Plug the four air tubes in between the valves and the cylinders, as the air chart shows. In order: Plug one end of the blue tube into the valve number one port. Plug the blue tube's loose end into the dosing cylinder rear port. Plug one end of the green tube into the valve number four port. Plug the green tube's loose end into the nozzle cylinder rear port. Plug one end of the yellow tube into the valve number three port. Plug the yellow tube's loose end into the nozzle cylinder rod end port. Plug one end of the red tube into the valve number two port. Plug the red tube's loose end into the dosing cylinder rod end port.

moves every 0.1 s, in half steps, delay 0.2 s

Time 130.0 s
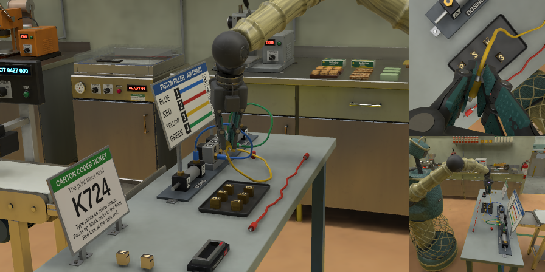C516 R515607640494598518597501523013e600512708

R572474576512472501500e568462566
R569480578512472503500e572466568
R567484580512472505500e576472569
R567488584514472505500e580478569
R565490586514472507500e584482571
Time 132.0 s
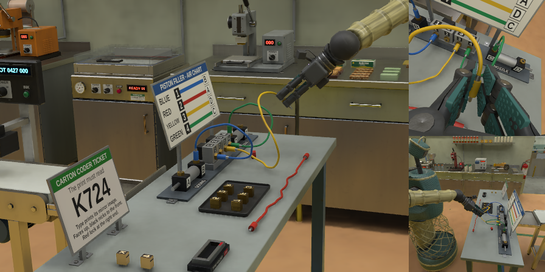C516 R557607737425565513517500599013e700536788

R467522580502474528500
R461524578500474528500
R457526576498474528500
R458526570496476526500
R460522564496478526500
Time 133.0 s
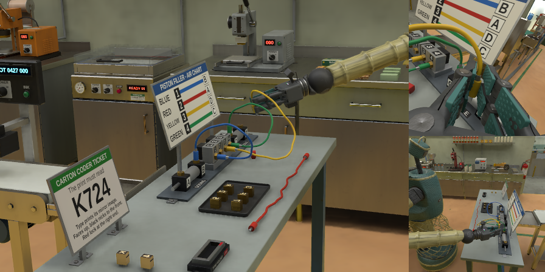C516 R538621775406521473472500596013e705570797

R462520532490484525500
R473516516491488519500
R486506505495494512500
hold
R498498498
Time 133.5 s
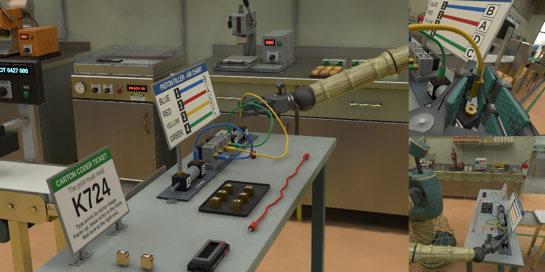C516 R530626783409500459459500591013e693580798

hold
hold
hold
R498498498
hold
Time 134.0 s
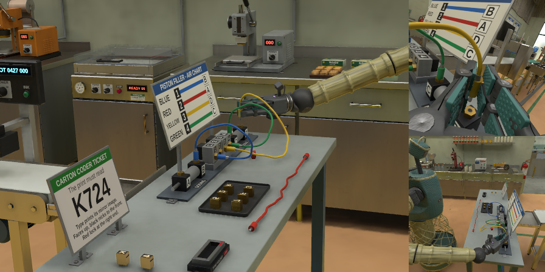C516 R529626783409500459459500591013e693581798

R498498498
hold
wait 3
R498506500
R498512502
R498516504
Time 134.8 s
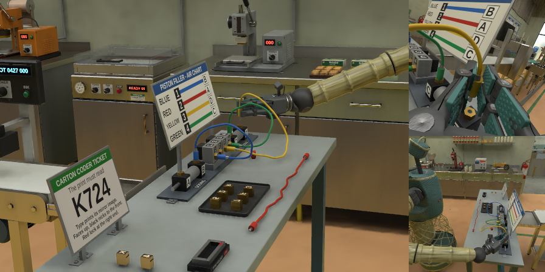C516 R529626783409500459459500591013e692581798

R498518504
R498516502
R498514500
R500510498
R500508498
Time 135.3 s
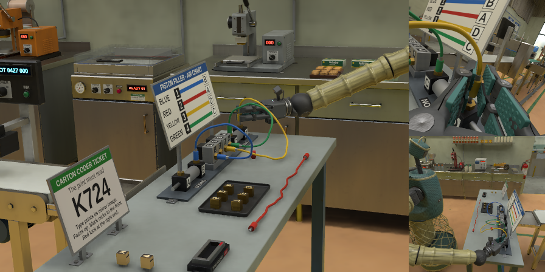C516 R528631784409500459459500591013e691583798

R498506498
hold
hold
hold
R498506498
R498512498
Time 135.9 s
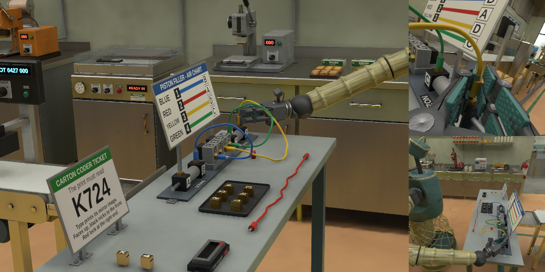C516 R529632784409500459459500591013e691583798

R498518498
R498522498
R498518498
hold
R498508498
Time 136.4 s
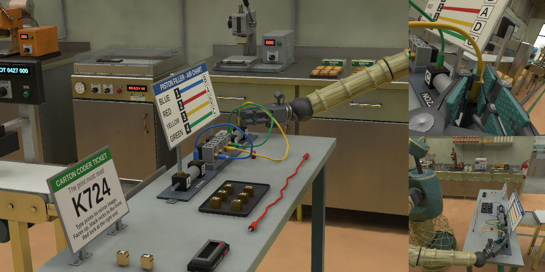C516 R529634784409499460460499591013e690585798

R498498498
R498494498
hold
hold
R498496498500500502515
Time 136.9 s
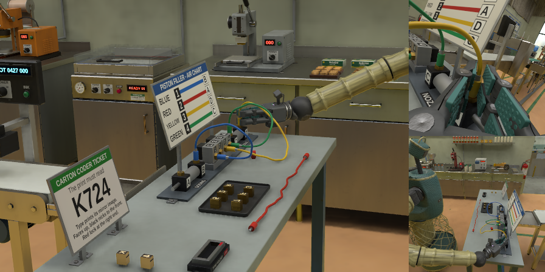C516 R529633784409501459459500591013e690583798

hold
R498496498
hold
R508500502500502498500
R521498509502506492500
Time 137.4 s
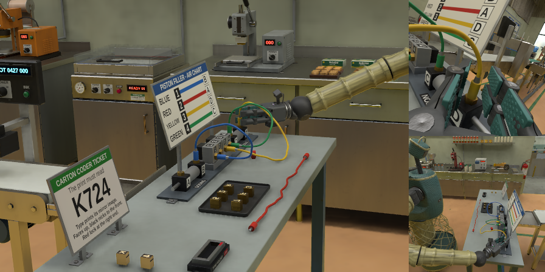C516 R528633784409500459459499591028e690583798

R529494512505514486500
R530494508507520480500
R528496506508524474500
R526496504508526472500
R524496499506526472500
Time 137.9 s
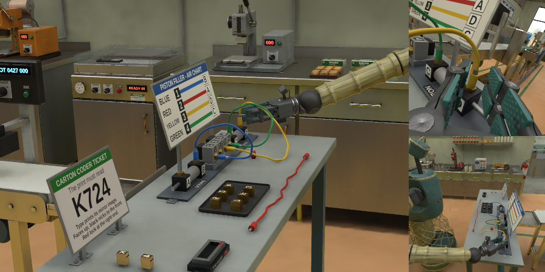C516 R535632787405516473473500596028e702579798

R524496495504526472500
R526496494504526472500
R531494490504526474500
R535490484502526474500e514472495
R539490480498526472500e510466495
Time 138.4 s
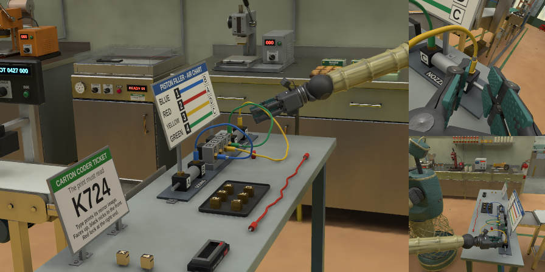C516 R543631786409540498498500600028e711575797

R542488474498526472500
R546490467496526472500
R548488461494526472500
R549488453494526472500
R549488447494526474500
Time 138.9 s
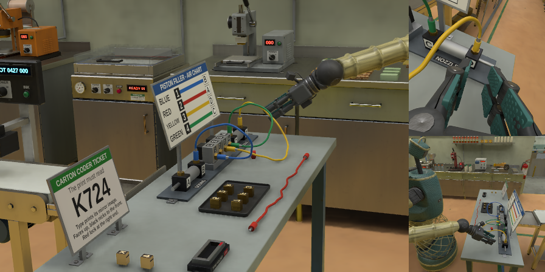C516 R555628778424563518523501597028e713567796

R546490441492526473500e478470499
R538494434488526473500
R530500430488526473500
R522502427487524475500
R516504427485526475500
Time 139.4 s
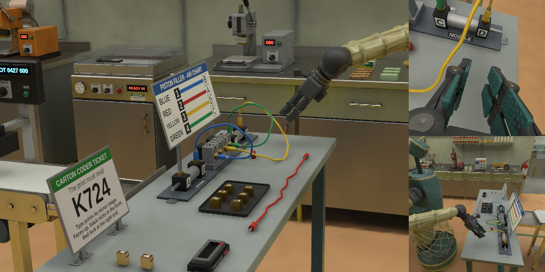C516 R568626762448581527546500589028e706557795

R510508426483526475500e421460489
R504512426481526477500e419468487
R502516428481526479500e421472485
R500516432481526479500e423476483
R500518440479526479508e435484486
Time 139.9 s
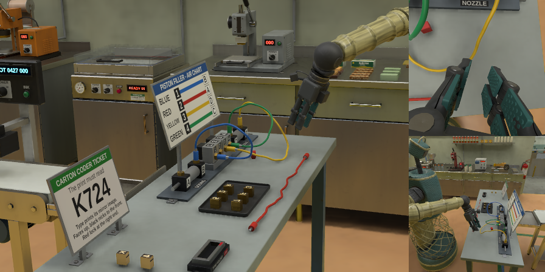C516 R571628742473593524567500574028e686547791

R499518446477526483500e447494489
R501522454477526483500e456504493
R500530462477524485500
R500526474483518489500
R501512490490510493500
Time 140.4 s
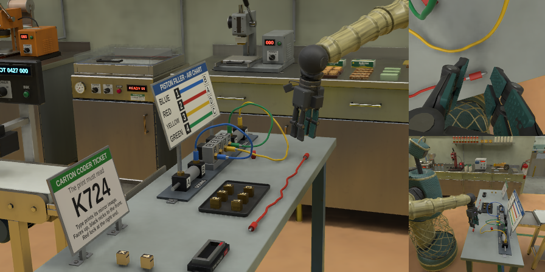C516 R572635729494599509583500556036e671547789

hold
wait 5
R500500500
hold
hold
hold
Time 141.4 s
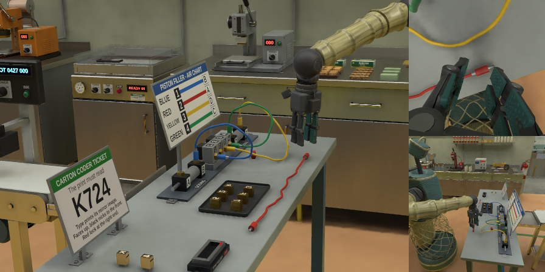C516 R572636727497600505585500552036e670547789

R500514496494506498500
R500524494490518495500
R500518496492544498500e496510502
R500506496496572500500e498500500
R502500496498588500500
R500498498500596500500e498486496
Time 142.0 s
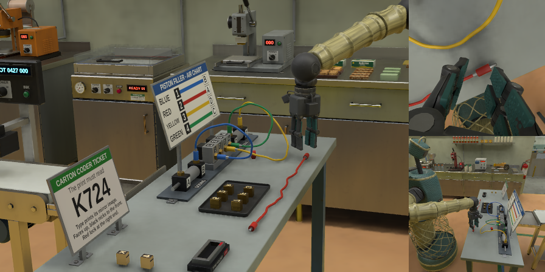C516 R572640727500600500596500529036e669549789

R500498500500600500500
R500500500500600500500e498488496
R500498498500600500500
R500500500500600500500e498484494
R500500500500600502500
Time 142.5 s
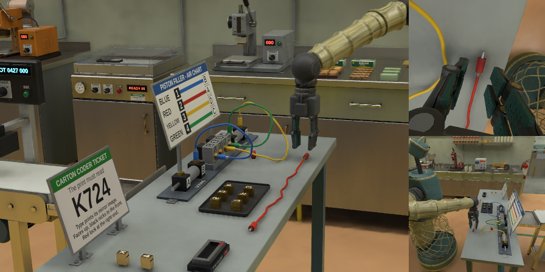C516 R572640727500600500580500441036e669545787

R500498500500600502500e498484494
R500498498500600500500
R498500498500600500500e494482492
R498500498500600500500
R502500500498600500500e496484492
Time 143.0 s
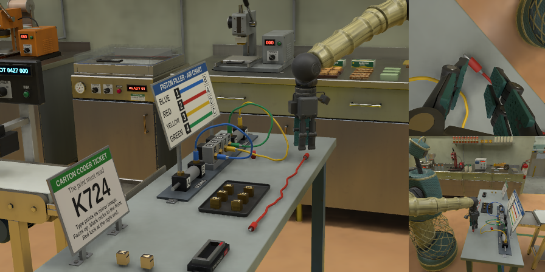C516 R572640727500600501497501400036e668540785

R500498500498600502500
R500500500500600502500e498482492
R500498498500600500500
R500498498500598500500e497478490
R500498500500600500500
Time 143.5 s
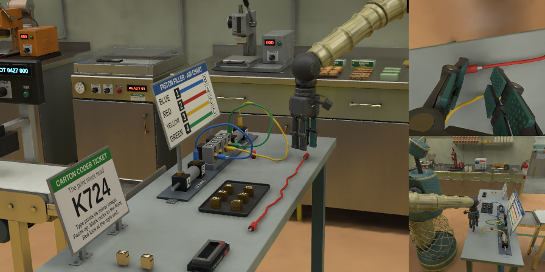C516 R572640727500600500416500445036e667534783

R500502500500596500500e495478488
R498498498500580502500
R500500500500560500500e498486494
R500498500500532500500
R500500500500510500500
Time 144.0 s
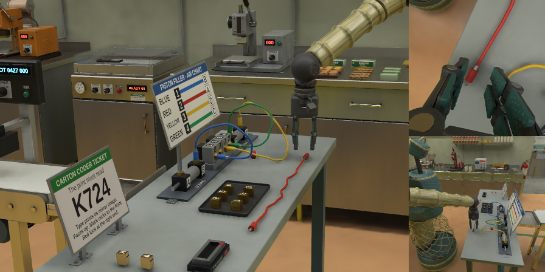C516 R572640727500600500404500527036e666528779

hold
hold
R502512496500500500492
R502526494
R500534494498498500500
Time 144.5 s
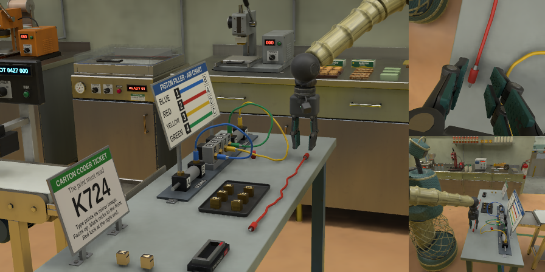C516 R572640727500600500407500536036e665528779

R500536496e490520507
R502530498
R500518500
R500508498
R500502498
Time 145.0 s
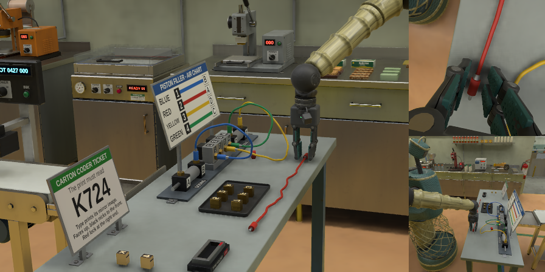C516 R572649726501600499406501535028e662532780

hold
hold
R500500498500500500472
hold
hold
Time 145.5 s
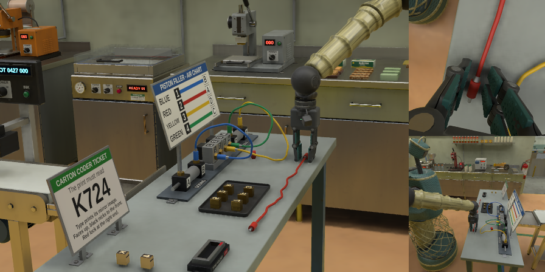C516 R572649726500600499406501535025e662532780

hold
hold
hold
R498488500
R498470500
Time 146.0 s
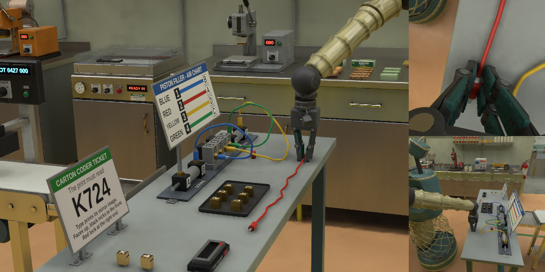C516 R572649726500600499406501535013e662532780

R490452493500492500500e510484495
R475442482502480500500e495484490
R457446475502472500500
R446458469500466500500
R444466465500464500500e451494479
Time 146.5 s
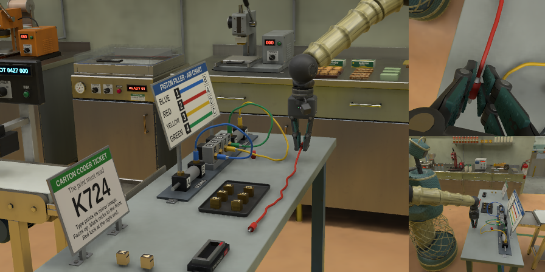C516 R567637723500600500403500523013e661527777

R446470465500464500500e453498481
R450472467500464500500e455500481
R454476469500464500500e459502482
R456480473500464500500e463504484
R459486476500464500500e465506486
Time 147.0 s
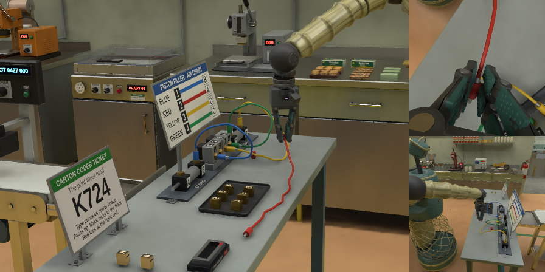C516 R553629714501600500401501488013e648527772

R463492480500464502500e467510488
R467498482500464502500e471512490
R469502486500464500500e472514492
R473510490500464500500e472518494
R474514492500464500500e476520497
